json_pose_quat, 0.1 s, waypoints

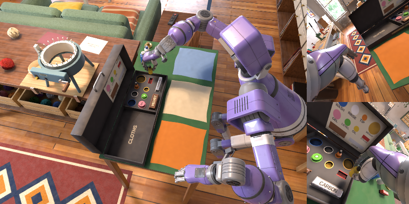R 617 -127 115, -1 -1 -100, 100 -5 -1, 19, tips 16 28 124, 24 62 126, 6 62 125, -10 43 55. L 325 482 208, 0 0 -100, -100 0 0, 96, tips 15 12 123, 21 -106 124, 4 -106 125, -13 -107 122. Base. Camera 401 717 1096, 13 -53 -84, -98 -18 -4
{"right": {"position": [0.617, -0.127, 0.115], "rotation": [0.001, -0.726, -0.687, 0.006], "gripper": 0.019, "thumb": [0.016, 0.028, 0.124], "index": [0.024, 0.062, 0.126], "middle": [0.006, 0.062, 0.125], "ring": [-0.010, 0.043, 0.055]}, "left": {"position": [0.325, 0.482, 0.208], "rotation": [0.000, -0.707, 0.707, 0.000], "gripper": 0.096, "thumb": [0.015, 0.012, 0.123], "index": [0.021, -0.106, 0.124], "middle": [0.004, -0.106, 0.125], "ring": [-0.013, -0.107, 0.122]}, "base": [0.000, 0.000, 0.000]}

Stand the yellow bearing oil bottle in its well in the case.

{"right": {"position": [0.626, -0.063, 0.114], "rotation": [0.001, -0.726, -0.688, 0.001], "gripper": 0.004, "thumb": [0.017, 0.037, 0.122], "index": [0.023, 0.055, 0.124], "middle": [0.006, 0.059, 0.124]}, "base": [0.001, 0.001, 0.000]}
